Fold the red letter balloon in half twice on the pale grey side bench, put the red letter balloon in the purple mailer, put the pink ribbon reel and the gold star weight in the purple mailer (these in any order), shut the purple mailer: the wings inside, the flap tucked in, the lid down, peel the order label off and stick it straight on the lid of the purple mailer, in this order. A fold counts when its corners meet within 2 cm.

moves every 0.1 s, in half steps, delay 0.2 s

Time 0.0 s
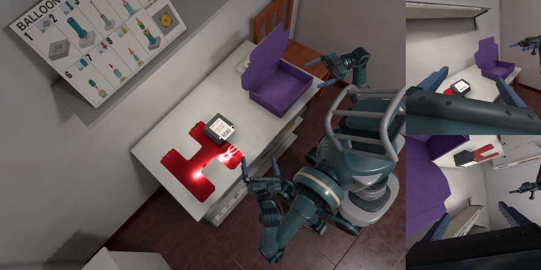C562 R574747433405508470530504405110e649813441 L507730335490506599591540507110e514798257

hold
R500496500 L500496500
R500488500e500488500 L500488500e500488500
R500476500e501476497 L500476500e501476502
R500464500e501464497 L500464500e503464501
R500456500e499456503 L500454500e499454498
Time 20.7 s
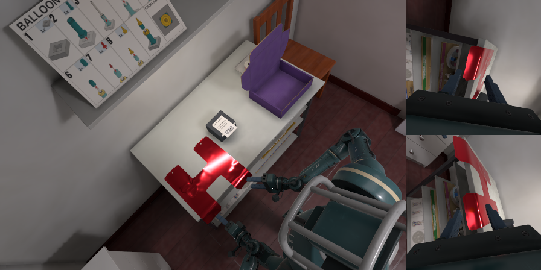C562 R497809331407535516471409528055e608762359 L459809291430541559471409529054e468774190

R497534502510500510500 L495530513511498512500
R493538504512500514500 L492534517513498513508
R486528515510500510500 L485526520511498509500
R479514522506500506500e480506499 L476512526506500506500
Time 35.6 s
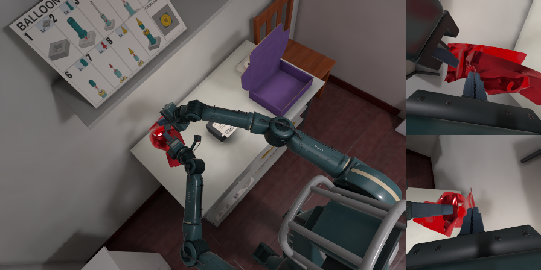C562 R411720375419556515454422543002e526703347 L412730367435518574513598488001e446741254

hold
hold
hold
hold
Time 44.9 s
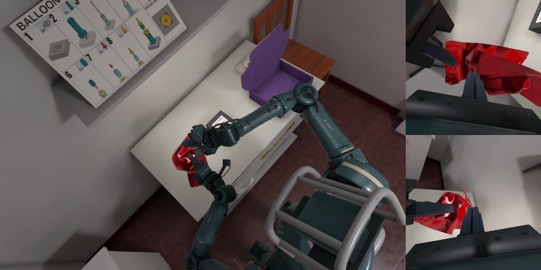C562 R440716347419556515454422544002e549698375 L440728340435518574513598488001e445761246

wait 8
R452498547 L452500547e495484513
R404498594 L406498593e490468531
R389504607 L391502607500500500500e492464542
R402504595 L402502595e496466544
R441516559e452534472 L438518559e501484523
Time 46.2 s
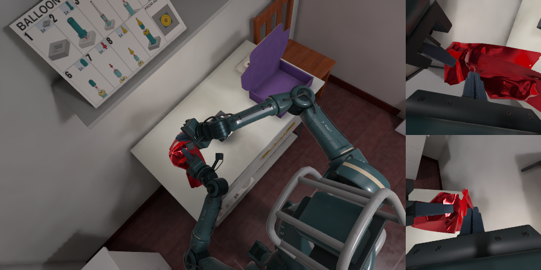C562 R427716360419557515454423544002e540700371 L428727352435518574513598488001e443756252

R503552498501500502500e505548511 L502556496e510528479
R553584450 L551588451e520562443
R573596429 L569600431500500500500e528572430
R573604426 L569606431498498497500e534566429
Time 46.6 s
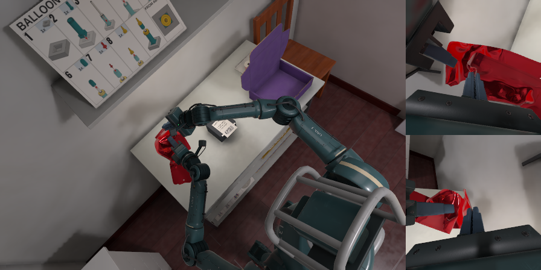C562 R420723366419556515454422543002e539708372 L420736359435518574513598488001e445760249

R564594437 L559596441e531554438
R548566453496500498500 L544570458498500497500
R527538472 L525540476
R509516489 L508516490
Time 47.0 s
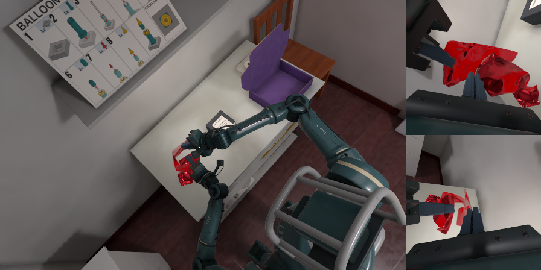C562 R435742352418556515455422544002e548717377 L434755346435519574514598487001e451771237

hold
hold
hold
hold
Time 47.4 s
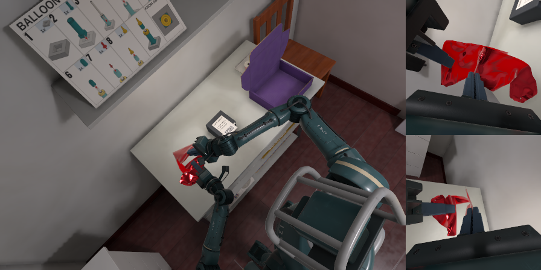C562 R437746350419557514454423545002e548718377 L436759344436520574515598486001e452772235

hold
hold
hold
hold
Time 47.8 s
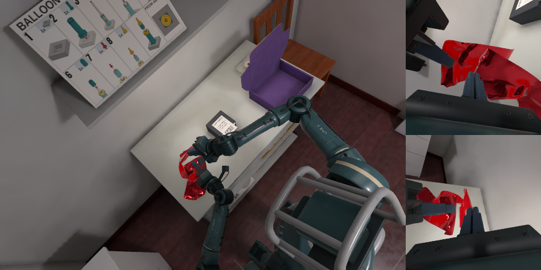C562 R437746350419557514454423545002e548718377 L436759344436520574515598486001e452772235

hold
hold
hold
hold
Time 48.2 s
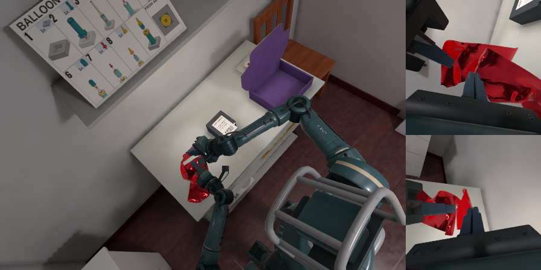C562 R437746350419557514454423545002e548718377 L436759344436520574515598486001e452772235

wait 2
R500490500498500497500 L502488499499500498500
R500478500496500493500 L502472499496500498500
R500464500493500493500 L503454498496500498500
R501456502490500490500 L504444495495500496500e485478525
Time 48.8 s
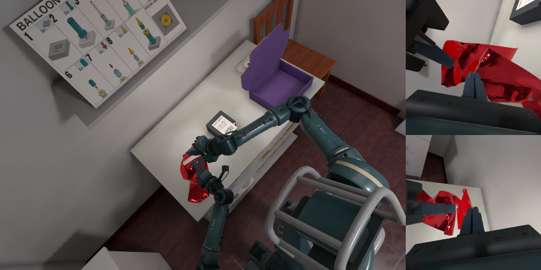C562 R437743350420559513452425546002e547716377 L436756344436522574516598485001e451771236

R500450500490500490500 L504438495497500495500e483472528
R500450500490500490500 L504438495497500495500e484472533
R500450500488500489500 L503440498495500496500e486474536
R500452500488500489500 L503440498495500496500e489472537
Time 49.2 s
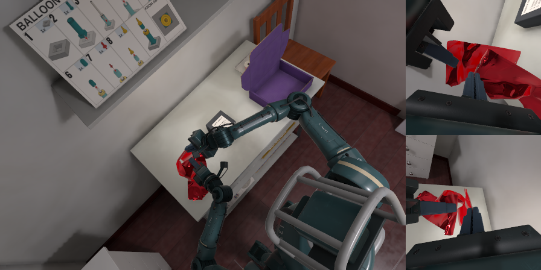C562 R437734350425566509447432551002e546709376 L437744343437526573519597482001e448766242

R502458499487500487500 L504444495493500493500e489470537
R502470496484500484500 L507454493492500491500e491470537
R504486495480500477500 L509468492487500487500e494472538
R507500493475500474500 L510482490483500482500e499474537
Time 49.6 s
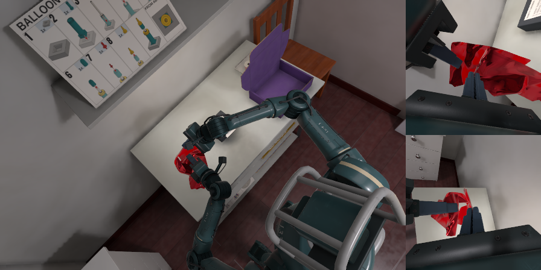C562 R437725350432573502441443557002e543704373 L438732342438533571524594477001e446760250

R510510490471500471500 L509490489479500480500e501474538
R510512490471500471500 L511492488479500480500e503474537
R510512490474500472500 L513494487479502480500e501474530
R509508492477500477500 L513494484480508482500
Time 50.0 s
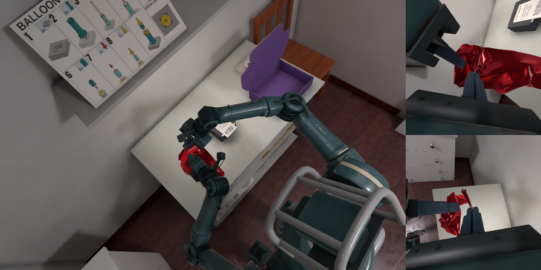C562 R439726348448584486431469566002e537703370 L441729340444550566536586465001e445755257

R507506493485500486500 L514494481482518488500
R506504498 L514496478486528493500
R506500501502500499500 L515496475488534496500e482494476
R506496501504500502500 L516498474489538498500e467482462
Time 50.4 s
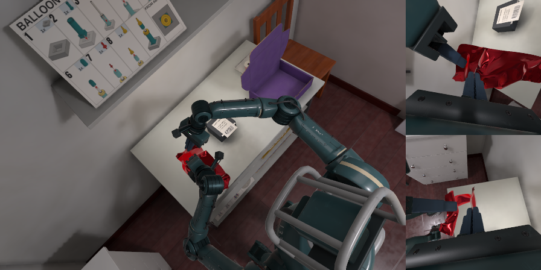C562 R441727347458588477429484568002e534703368 L444728336458563565539577450001e445752259

R506496501503500505500 L515498473489540498500e458470451
R507498503503500505500 L514498474487540499500e455462448
R509498503505500504500 L514498474486540500500e457454447
R511498502 L515500473485540503500e464454450
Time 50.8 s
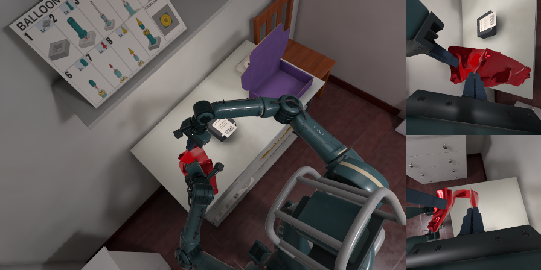C562 R442727347456587479429481568002e536703369 L447727330477569568524572435001e437746250

R514498503502500503500 L513500472485538506500e476466465
R514498503503500505500 L511500473483538507500e480470470
R515498504503500505500 L509500474483536507500e482464476
R515498504504500502500 L509498474482536510500e484466480
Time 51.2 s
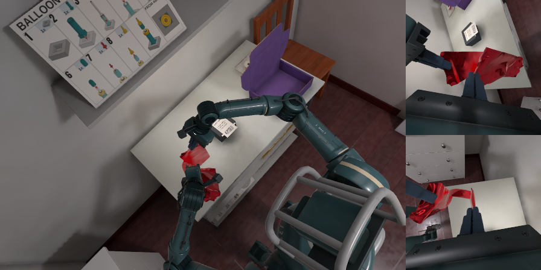C562 R445726348453586481430477567002e540703372 L450727325494576564501564423001e431738241

R515498504504500502500 L508498476483536511500e486462483
R515498504505500504500 L508500476483536514500e487458485
R518500505503500505500 L506500477483534514500e487454485
R518500505502500503500 L504500478482534517500e489456488
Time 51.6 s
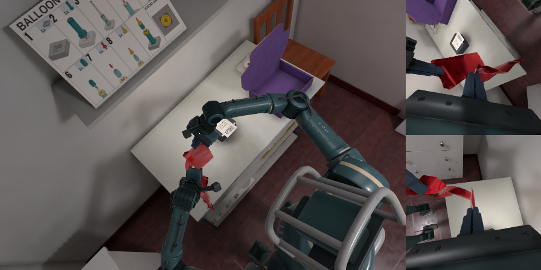C562 R448726349451586484430473566002e544703374 L452727319503584554475553419001e428730237

R518500505502500503500 L501500480483532518500e492454491
R518498505504500502500 L500500478483532518500e495458496
R518500505505500504500 L499500481483532518500e496452493
R519500504 L498500482483532521500e497452495
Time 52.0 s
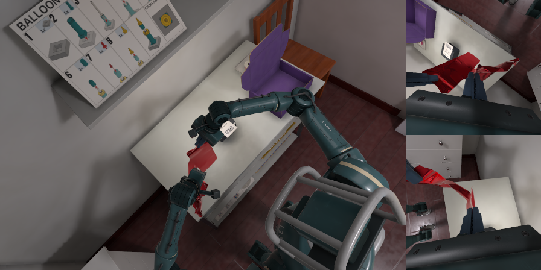C562 R452726350449585486431469566002e548704376 L452727315504590543450539422001e426720235

R519502504502500503500e512500507 L496500483484530523500e499454498
R518500505503500505500e523504509 L497502485485530525500e499452496
R519500507503500505500 L495502486485530525500e501452494
R521500505504500502500 L494500487486530526500e503454498
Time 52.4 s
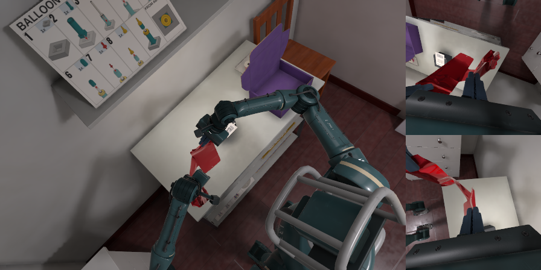C562 R455726351446584488432466565002e553705378 L452727311498595531429520433001e426710234

R519500504504498502500 L492500488486530526500e504458499
R518502505502500503500 L490502492488530525500e506460498
R518502505502500503500 L488500493488530525500e506462498
R518502505502500503500 L489500495489530527500e504472499
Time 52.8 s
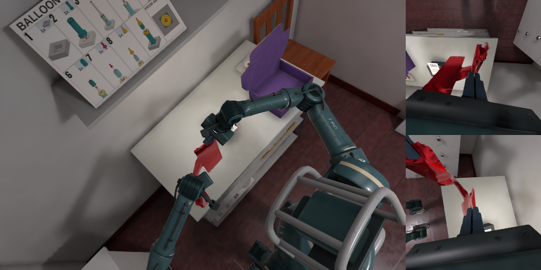C562 R460726352444582490433462564002e557705380 L450727309486596523413499450001e426701234

R518500505504500502500 L488500496490532524500e506476501
R518502505 L486502497490532521500e505478497
R517502503501500502500 L484500501488534518500e504480495
R517502503 L482500502488536515500
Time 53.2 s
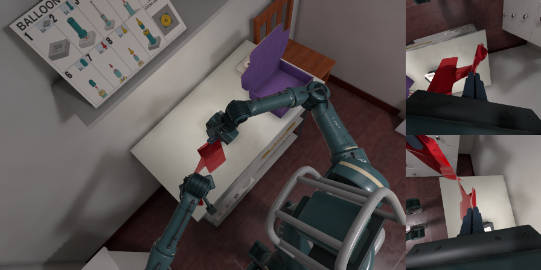C562 R463726353443582492434460563002e562706381 L448727308474594520406480472001e428695233

R516502506 L482502505487538513500
R515502504 L482502505489538512500
R515504504 L481502508489538512500
R514502503 L479500512489536512500
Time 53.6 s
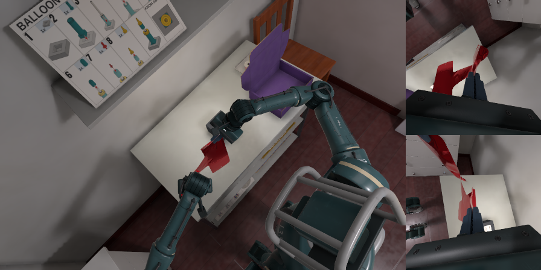C562 R467726354442581492434460563002e565707382 L444727309470593520405469500001e428694233

R512502504 L480502513488538511500
R509502503 L478502515488538511500
R508504502 L477502516489538512500
R507502500 L478502517489538512500
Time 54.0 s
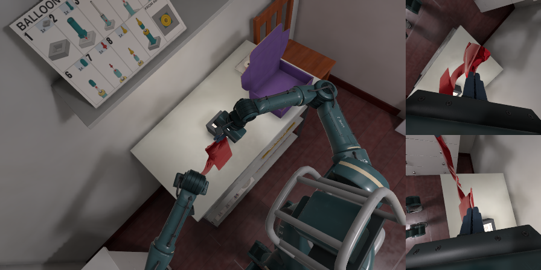C562 R469727355442581492434460563002e568707383 L439727311468593520412463529001e428695234

R506502501 L477500520489538512500
R504502502 L477500520489536512500e503494508
R504504502 L481502518491530511500e502492503
L486500512493522507500
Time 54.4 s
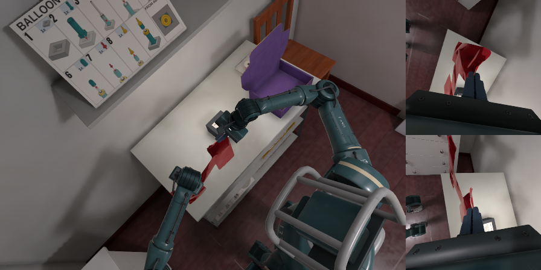C562 R471728355442581492434460563002e569708383 L435728315466592521426460554001e428695235

L493500507498512504500
R500500500 L497500502
hold
hold
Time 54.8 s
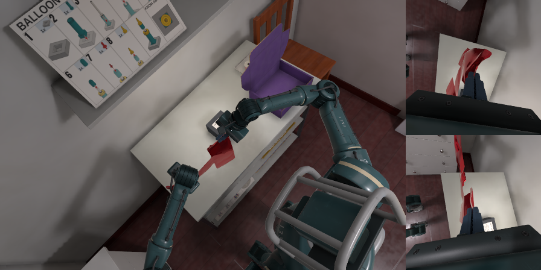C562 R471728355442581492434460563002e569708383 L432728317465591522434459563001e428695236

hold
hold
hold
hold
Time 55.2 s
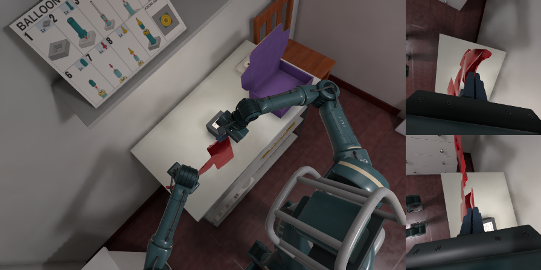C562 R471728355442581492434460563002e569708383 L432728317465591522434459563001e428695236

hold
hold
hold
hold
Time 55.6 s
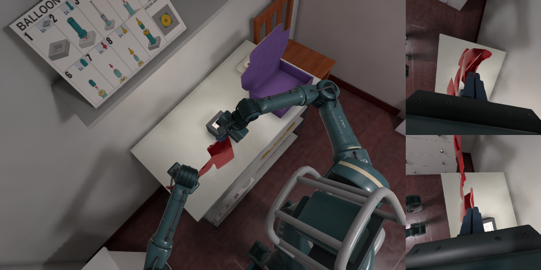C562 R471728355442581492434460563002e569708383 L432728317465591522434459563001e428695236

hold
hold
hold
hold
hold
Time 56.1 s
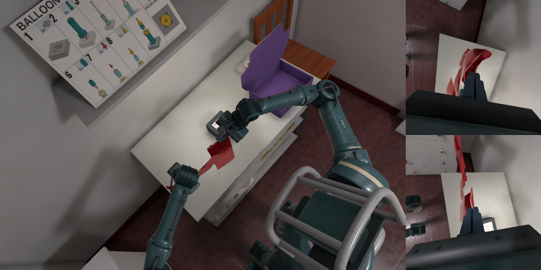C562 R471728355442581492434460563002e569708383 L432728317465591522434459563001e428695236

hold
hold
R479500512503498501500 L481500511501500502500
R459500521505498504500 L459500521502500503500
R447500526503500505500 L446500527503500505500
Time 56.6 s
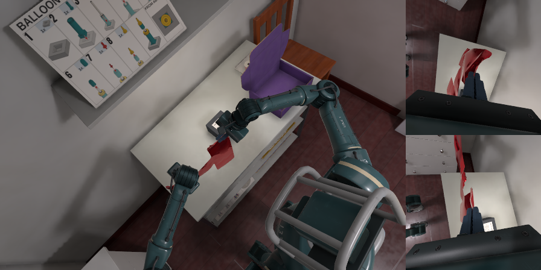C562 R470728356442581492434459563002e568708383 L431728317464591523434458563001e428695236

R447500526503502505500 L449500528503502505500
R450498526505500504500 L450498526505502504500
R452500525506500506500 L450498526506500506500
R449500525504500507500 L450500526
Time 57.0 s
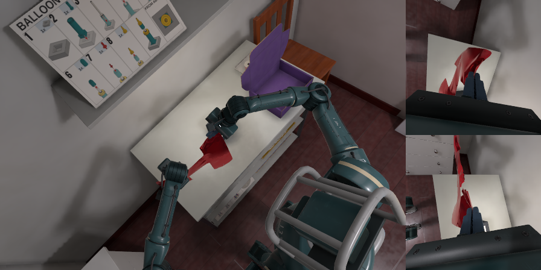C562 R459728361440580494435456561002e560708381 L420728323462589525435455562001e428696238

R449500525503500505500 L450500526503500505500
R450498526505500504500e465492487 L447498526506500506500
R449498525506502506500 L450498526506500506500
R449498525504502507500 L450498526506500506500
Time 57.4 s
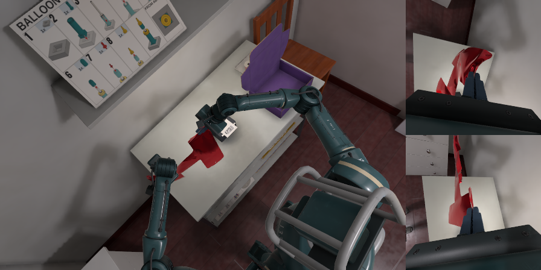C562 R448728367438578496436452560002e553708379 L409728328459587527437451560001e428697241

R450500526503500505500 L450502526503500505500
R449498528503500505500 L447498526503500505500
R449498525506500506500 L450498526506500506500
R449498525506500506500 L450498526506500506500
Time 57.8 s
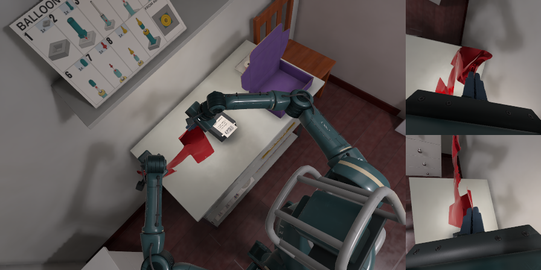C562 R437728372435576498438448559002e545708375 L398728334456585529438448559001e429698245

R452498523505500504500 L452498525503500505500
R470498516 L470498516502500503500
hold
hold
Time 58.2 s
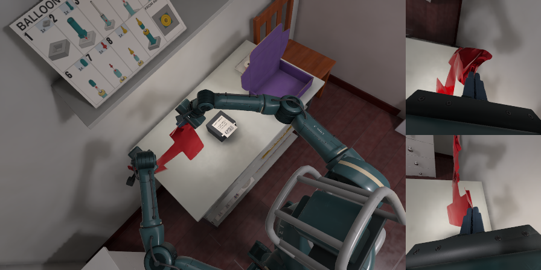C562 R428728376433575501439445557002e536707370 L389728338454583532440445557001e430699250

R502500499501500502500
hold
hold
L500500500
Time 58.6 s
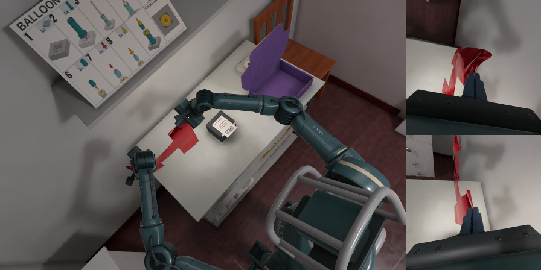C562 R428728376433574501439444557002e537707370 L389727338454583532440444557001e430699249

hold
hold
hold
hold
